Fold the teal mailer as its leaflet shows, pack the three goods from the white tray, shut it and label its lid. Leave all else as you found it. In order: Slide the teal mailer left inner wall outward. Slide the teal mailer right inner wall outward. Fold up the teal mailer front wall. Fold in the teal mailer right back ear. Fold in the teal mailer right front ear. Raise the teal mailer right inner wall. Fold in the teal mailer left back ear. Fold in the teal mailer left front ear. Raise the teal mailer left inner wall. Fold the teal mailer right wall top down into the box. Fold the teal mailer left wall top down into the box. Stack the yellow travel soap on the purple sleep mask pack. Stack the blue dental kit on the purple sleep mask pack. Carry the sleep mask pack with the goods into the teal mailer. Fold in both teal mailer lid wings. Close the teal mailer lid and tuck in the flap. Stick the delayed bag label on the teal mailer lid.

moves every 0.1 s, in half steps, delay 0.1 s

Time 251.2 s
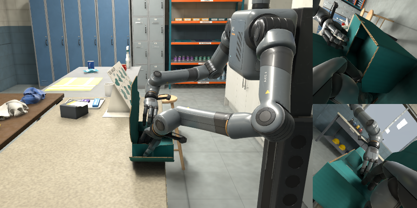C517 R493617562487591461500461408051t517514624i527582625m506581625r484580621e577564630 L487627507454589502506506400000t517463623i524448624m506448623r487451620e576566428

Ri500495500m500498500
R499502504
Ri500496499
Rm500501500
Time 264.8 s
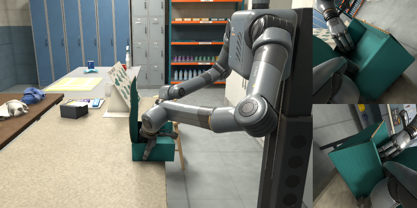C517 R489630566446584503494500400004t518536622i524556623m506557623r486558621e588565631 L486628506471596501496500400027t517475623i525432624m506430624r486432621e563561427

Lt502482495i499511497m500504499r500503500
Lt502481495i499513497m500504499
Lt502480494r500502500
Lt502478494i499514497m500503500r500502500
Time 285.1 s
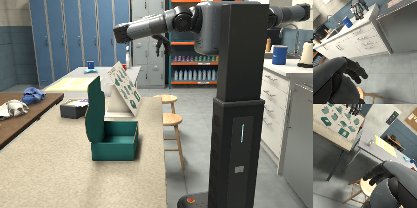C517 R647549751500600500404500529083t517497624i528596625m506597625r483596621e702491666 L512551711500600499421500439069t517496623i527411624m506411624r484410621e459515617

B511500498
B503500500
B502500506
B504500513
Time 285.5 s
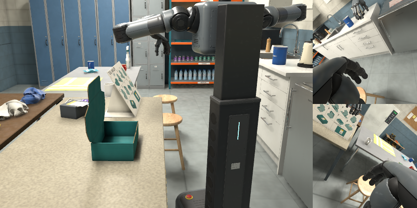C517 R645549756500600500404500529083t517497624i528596625m506597625r483596621e701491670 L511551715500600499421500439069t517496623i527411624m506411624r484410621e458515619

B507500520
L495504506 B509500527
R495502506 B512500534
B514500540
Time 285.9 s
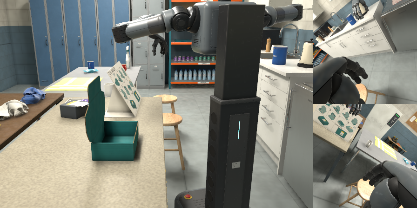C517 R635549762500600500403500523083t517497624i528596625m506597625r483596621e694491682 L503551713500600500425500434069t517496623i527411624m506411624r484410621e456515613

R497498498 B516501545
B518501550
L497500500 B520501555
B521501560
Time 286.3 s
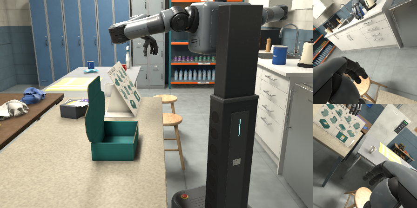C517 R610548774500600501400500509083t517497624i528596625m506597625r483596621e679491704 L487551706500600500435500424069t517496623i527411624m506411624r484410621e454515601

L497502500 B523501566
B524502570
B525502573
R497498498 B527502576
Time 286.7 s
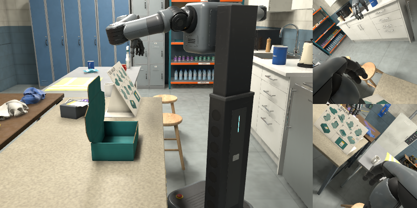C517 R577549784500600500400500492083t517497624i528596625m506597625r483596621e661491724 L468551696500600500449500414069t517496623i527411624m506411624r484410621e454515588

B528502577
L498500499 B529502582
L498500499 B529503583
B530503584
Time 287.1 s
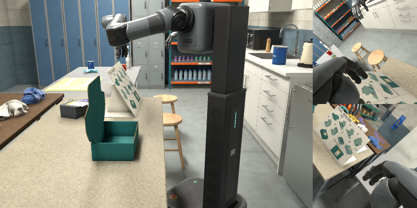C517 R525549788500600500406500466083t517497624i528596625m506597625r483596621e616491756 L442551674500600500474500403069t517496623i527411624m506411624r484410621e459515563

B530503582
B530503582
B529503582
B529503581
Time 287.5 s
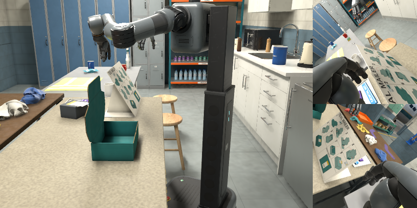C517 R474549778500600500418500443083t517497624i528596625m506597625r483596621e571491770 L425551647500600500500500400069t517496623i527411624m506411624r484410621e470515544

B529503579
B529503577
B528503575
B527503573
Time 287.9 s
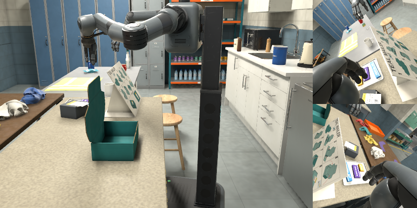C517 R430549757500600500435500424083t517497624i528596625m506597625r483596621e526491773 L415551617500600500525500403069t517496623i527411624m506411624r484410621e483515529

B525502569
B523502564
B522502561
B521502559
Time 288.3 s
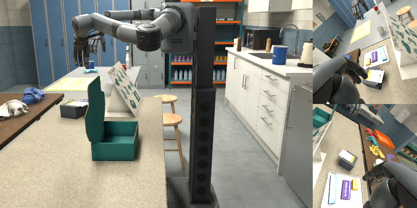C517 R398549731500600500452500412083t517497624i528596625m506597625r483596621e489491767 L412551591500600500545500411069t517496623i527411624m506411624r484410621e497515520

R502500501 B520502554
L500500500 B518502548
B515502542
B513502536
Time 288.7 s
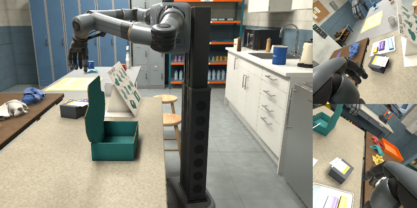C517 R377549706500600500467500405083t517497624i528596625m506597625r483596621e463491758 L414551570500600500559500419069t517496623i527411624m506411624r484410621e509515515

B511501531
R503498502 B509501525
L500500503 B506501520
R500500503 B504501515
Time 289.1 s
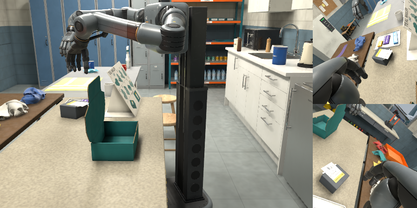C517 R368548692500600500476500403083t517497624i528596625m506597625r483596621e450491752 L416551560500600500566500425069t517496623i527411624m506411624r484410621e515515513

L500498503 B502501509
hold
hold
hold
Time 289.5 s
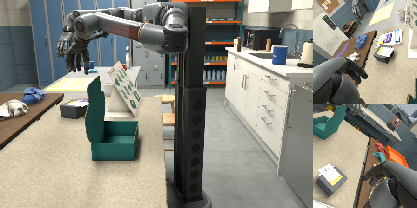C517 R366548689500600500478500403083t517497624i528596625m506597625r483596621e448491751 L417551558500600500567500426069t517496623i527411624m506411624r484410621e515515512

hold
hold
R500500500
L500500500
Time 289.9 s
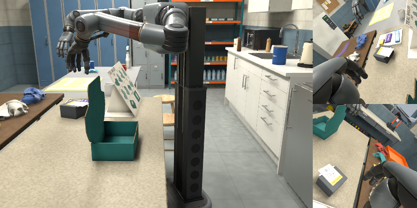C517 R366549689500600500478500403083t517497624i528596625m506597625r483596621e448491751 L417551558500600500567500426069t517496623i527411624m506411624r484410621e516515512

hold
hold
R500540503500498500500t500499500i500501500m500501500r500501500 B500500500
R501582506500494500500
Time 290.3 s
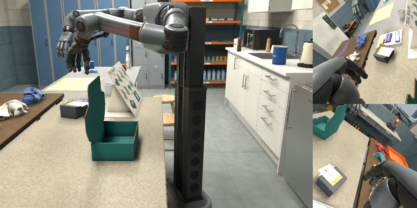C517 R366552689499600500478500402083t517497624i528596625m506597625r483597621e448492751 L417551558500600500567500426069t517496623i527411624m506411624r484410621e516515512

R501598506498494499500
R498594506500494500500
R500594507500494500500
R501594508500494500500
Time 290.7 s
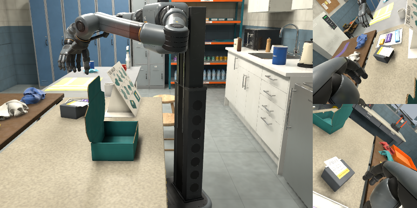C517 R366573691500600500483500401085t517496624i528597625m506598625r483597621e445503749 L417551558500600500567500426069t517496623i527411624m506411624r484410621e516515512

R501594506499494502500e488544486
R501594506499494502500
R500592507500494500500
R500594507500496500500
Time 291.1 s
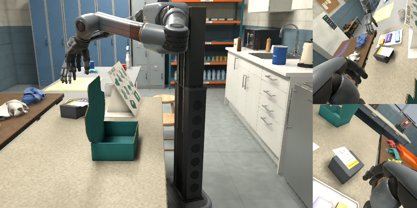C517 R366594692500600499488500401085t517496624i528597625m506598625r483597621e442514745 L417551558500600500567500426069t517496623i527411624m506411624r484410621e516515512

R498594506502496501500
R501586506502494501500
R500552503
R502518501
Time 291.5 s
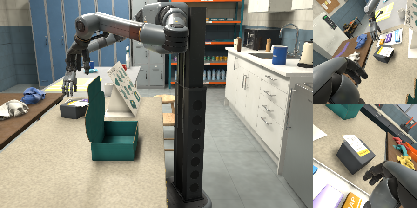C517 R366612693501600500491500400085t517496624i528597625m506598625r483597621e440524739 L417551558500600500567500426069t517496623i527411624m506411624r484410621e516515512

hold
hold
hold
hold
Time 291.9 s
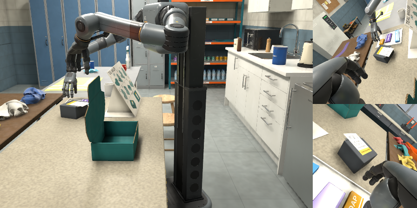C517 R366612693500600500491500400085t517496624i528597625m506598625r483597621e441524739 L417551558500600500567500426069t517496623i527411624m506411624r484410621e516515512

hold
R500498500
hold
hold
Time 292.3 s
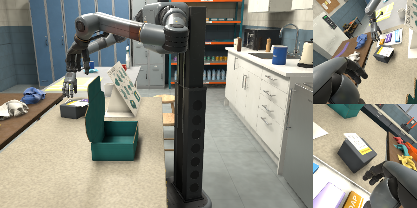C517 R366612694500600500491500400085t517496624i528597625m506598625r483597621e441524739 L417551558500600500567500426069t517496623i527411624m506411624r484410621e516515512

hold
R493526500500498500500t500499500i500501500m500501500r500501500
R486550502
R486556502500496500500r500501500e480530460
R489546502
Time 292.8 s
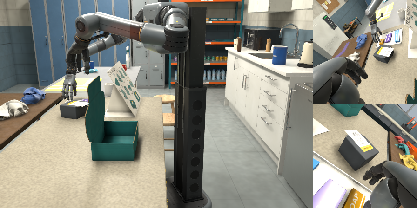C517 R365619694501600500492500400087t517495624i528598625m506598625r483598621e438529733 L417551558500600500567500426069t517496623i527411624m506411624r484410621e516515512

R494536501
R499532502
R499528502
R500524500
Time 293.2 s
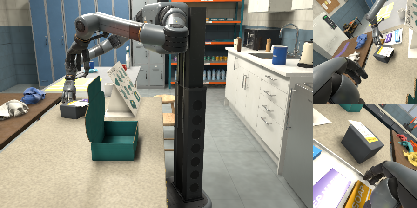C517 R364627694500600500493500400087t517495624i528598625m506598625r483598621e436534727 L417551558500600500567500426069t517496623i527411624m506411624r484410621e516515512

R500516500
R500506500
R500506500500500500500
Rt500502500i500498500m500497500r500498500
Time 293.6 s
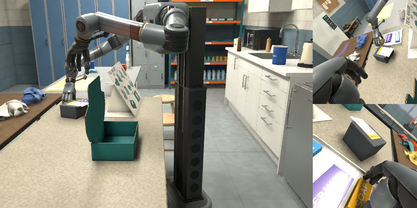C517 R363629694500600499493499400087t517495624i528598625m506598624r483598621e435535726 L417551558500600500567500426069t517496623i527411624m506411624r484410621e516515512

Rt500508500i499493500m500492500r501492500
Rt500511500i499489500m500488500r501488500
Rt500511500i499490500m500487501r501489500
Rt500502500i500501500m500499500r500496500
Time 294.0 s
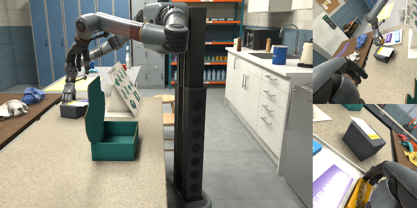C517 R363629694500600499494499400072t517501624i527589625m506591624r484588621e435535726 L417551558500600500567500426069t517496623i527411624m506411624r484410621e516515512

Rt500505500i500499500m500499500r500497500
Rt500509501i500496500m500498500
Rt500511500i500494500
hold
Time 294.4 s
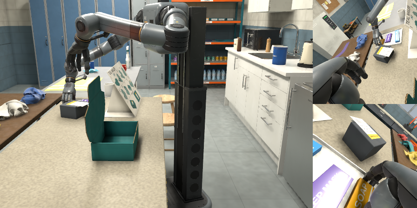C517 R363629694500600500494500400068t517504624i527588625m506589624r484584621e435535726 L417551558500600500567500426069t517496623i527411624m506411624r484410621e516515512

Rt501511500i500495500m500496500r500499500
Ri500494500m500495500r500498500
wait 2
R503484502
R506462505
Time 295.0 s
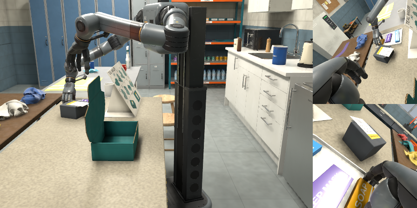C517 R363629694500600500494500400066t516505624i527587625m506588624r484582621e435535726 L417551558500600500567500426069t517496623i527411624m506411624r484410621e516515512

R517458510
R535470516
R551486526e530472550
R559496532
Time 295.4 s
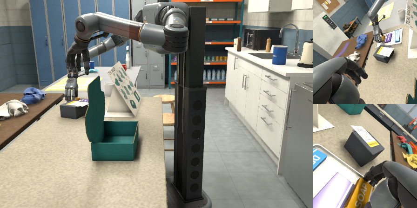C517 R370621698500600500494500400066t517505624i527587625m506588624r484582621e442528738 L417551558500600500567500426069t517496623i527411624m506411624r484410621e516515512

R556504529
R545508524
R526514512
R509518504
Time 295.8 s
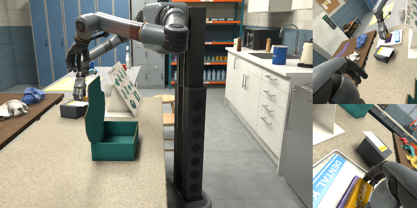C517 R380623703500600500493500400066t517505624i527587625m506588624r484582621e448525745 L417551558500600500567500426069t517496623i527411624m506411624r484410621e516515512

R502512501
hold
hold
hold
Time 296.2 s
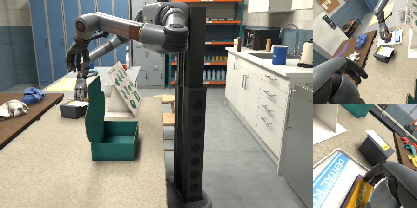C517 R380625703500600500494500400066t517505624i527587625m506588624r484582621e448526744 L417551558500600500567500426069t517496623i527411624m506411624r484410621e516515512

Rt500505500i500497500m500498500
R500500500t499500500i500499500m500499500
Rt500499500i500501500m500501500r500501500
Rt500499500i500502500m500502500r500502500
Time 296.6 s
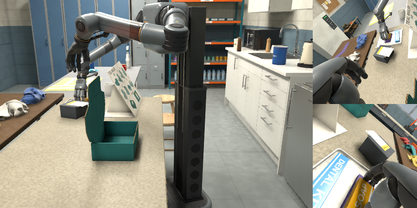C517 R380625703500600500494500400068t516503624i527588625m506588625r484582621e448526744 L417551558500600500567500426069t517496623i527411624m506411624r484410621e516515512

Rt501498500i500503500m500503500r500503500
Rt500497500i500503500m500503500r500504500
Rt500496500i500505500m500505500r499509500
Rr499510500
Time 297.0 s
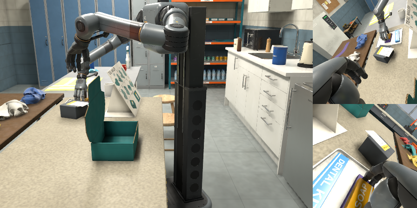C517 R380625703500600500494500400075t516501624i528592625m506592625r484588621e448526744 L417551558500600500567500426069t517496623i527411624m506411624r484410621e516515512

hold
hold
R503486500500496500500t501506500i500495500m500494500r501493500
R504460501500490500500t501512500i499490500m500488500r501489500
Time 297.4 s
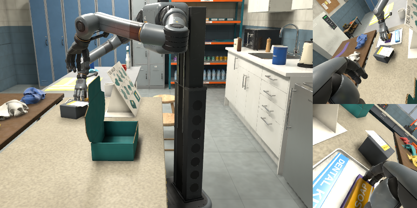C517 R380624703500600500495500400076t516500624i528593625m506593625r483593621e448525745 L417551558500600500567500426069t517496623i527411624m506411624r484410621e516515512

R507452500500484500500t500512500i499489500m500488500r501489500
R512464501500476500500t500502500i500501500m500499500r500496500
R513478500500470500500t500504500i500499500m500499500r500495500
R513488500500466500500t500501500i500498500m500497500r500498500
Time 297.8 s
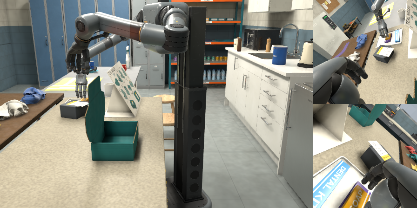C517 R382616703499600500509500400060t517509624i527587625m506585625r484584621e448522747 L417551558500600500567500426069t517496623i527411624m506411624r484410621e516515512

R514496501501464498500t500504500i500497500m500495500r500497500
R514498501500464497500i500496500
R514496501498464499500i500496500e484498488
R517496500500464500500t500503500i500499500m500499500
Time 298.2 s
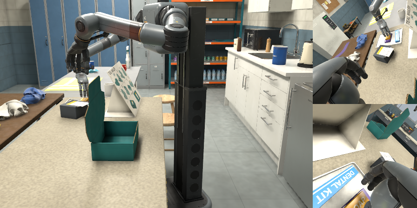C517 R386615703500600499539499408052t517513624i527582625m506580625r484580621e445522744 L417551558500600500567500426069t517496623i527411624m506411624r484410621e516515512

R514494501502464501500t500501500i500499500
R516494499500464500500i500499500
R514494501500464500500
R514496501500464500500
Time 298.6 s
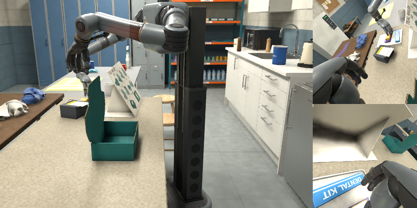C517 R389613703500600500563500422050t517514624i527580625m506580625r484580621e443522742 L417551558500600500567500426069t517496623i527411624m506411624r484410621e516515512

R514496501500464500500
R516496499501464498500
R516496499501464498500
R516496499500464500500
